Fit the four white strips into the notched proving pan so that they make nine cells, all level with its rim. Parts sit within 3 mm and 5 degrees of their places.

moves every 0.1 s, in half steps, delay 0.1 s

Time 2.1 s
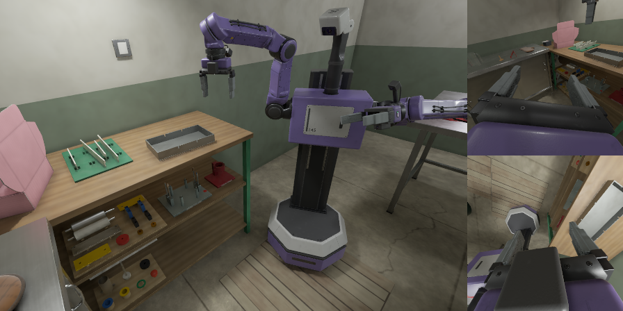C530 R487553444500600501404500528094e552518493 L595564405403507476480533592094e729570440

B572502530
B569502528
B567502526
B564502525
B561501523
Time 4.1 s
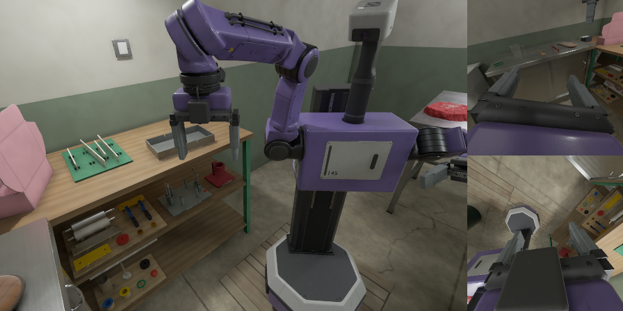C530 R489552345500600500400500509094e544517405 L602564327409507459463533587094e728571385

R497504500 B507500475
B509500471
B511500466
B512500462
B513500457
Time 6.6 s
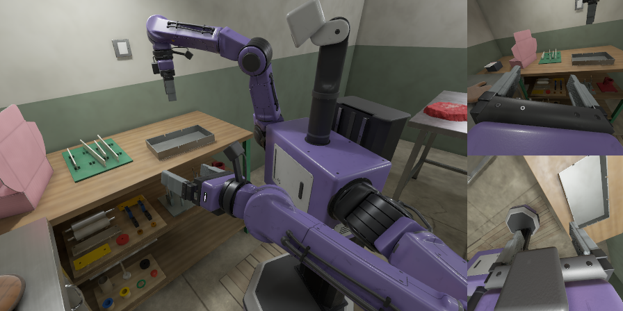C530 R444551466500600501472499596094e521517441 L469564353428506569567532567094e569569262

B528497413
L510500541 B527497413
L509506534498502501500 B527497414
L509510521 B527497417
L506510518500502500500 B527497419
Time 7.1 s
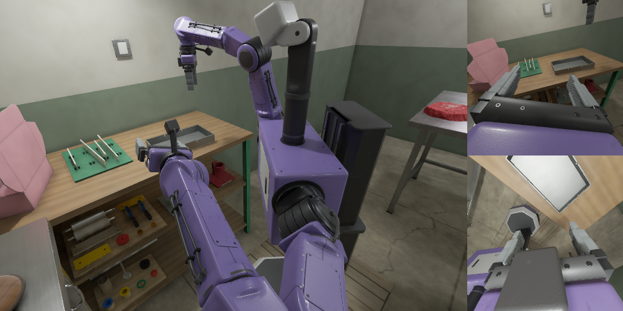C530 R461552504500600500505500600094e524517454 L447563389456507589585533540094e510568269

B526497418
L512508527 B526497419
B525497422
B525497424
B524497427
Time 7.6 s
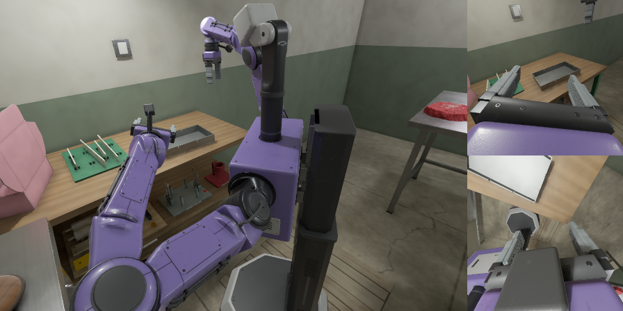C530 R485552531500600500535500594094e530517463 L437564426485507599594533511094e460568292

L513506513498500499500 B523497429
B522497432
B521497435
B519498439
B518498442
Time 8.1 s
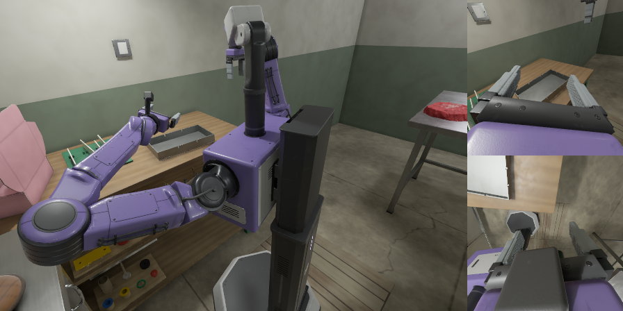C530 R514552547500600500560500580094e536517470 L439564460514508599593533484094e424567322

B517498445
B517498448
R489510514 B516498453
L508508512 B515498457
L516502500502498500500 B513498461
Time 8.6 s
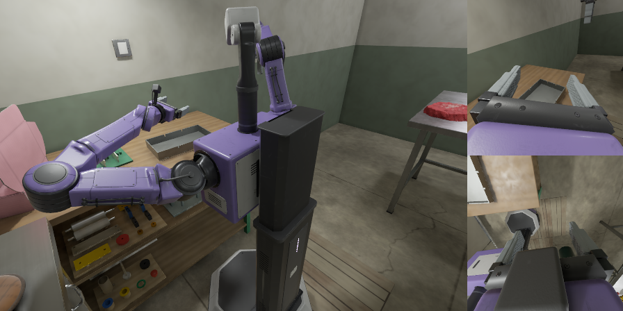C530 R532552555500600500573500568094e542518476 L443564482531508595589533468094e403566353

B511498465
B509498469
B508498473
R500504502 B507498476
B506498480
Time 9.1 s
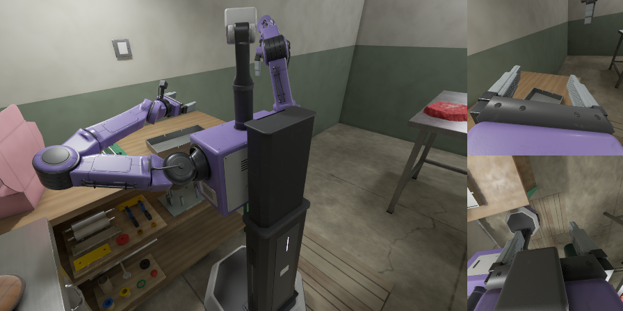C530 R546552556500600500580500559094e546517477 L449564494541508591585533459094e394567371

L514506506 B505498484
R500502502 L512506506 B503498488
B502498493
hold
hold
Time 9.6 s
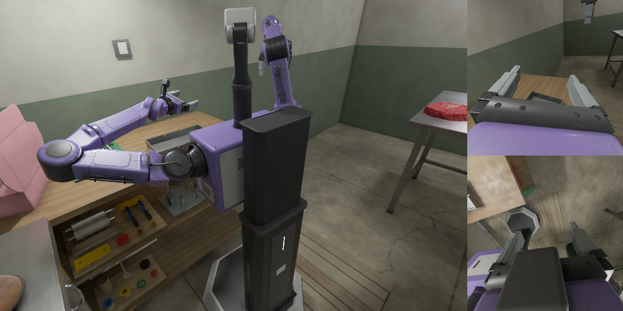C530 R549552557500600500582500557094e547518478 L451564497544508589583533456094e392567376

hold
B500500500
E512502
R502504502 E535507
E568514
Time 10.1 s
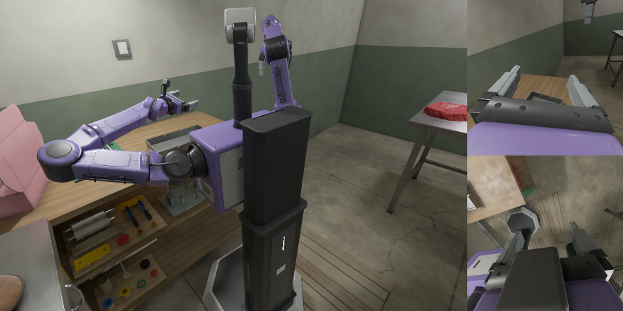C530 R549552557500600500582500557094e547518478 L451564497544508589583533456094e392567376

E600520
E627526
E644529
E650530
E645529
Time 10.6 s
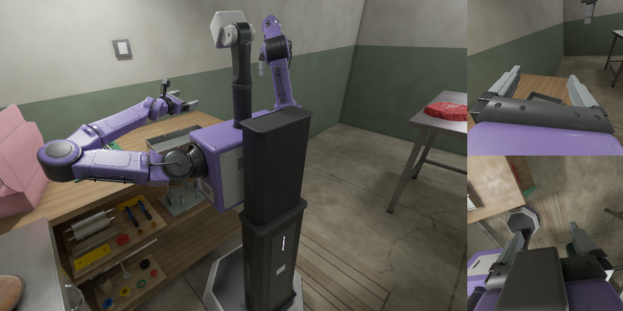C530 R549552557500600500582500557094e547517478 L451564497544508589583533456094e392567376

E628526
E602521
E567514
hold
hold
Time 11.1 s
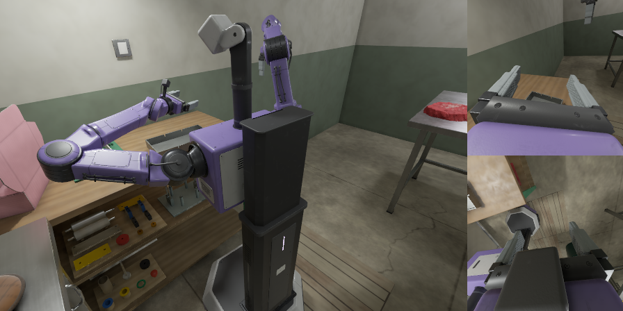C530 R549552557500600500582500557094e547517478 L451564497544508589583533456094e392567376

hold
hold
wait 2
L513506505500498500460
L500506506498496501460
L483506507496494502460
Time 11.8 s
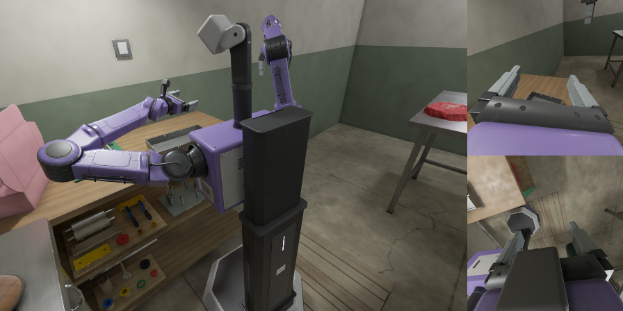C530 R549552557500600500582500557094e547517478 L450564497544508590584533456070e392567376

L455510507492486501467
L431516507487476499500
L414524505482468499500
L405528505478462498500
L402530503478460498500
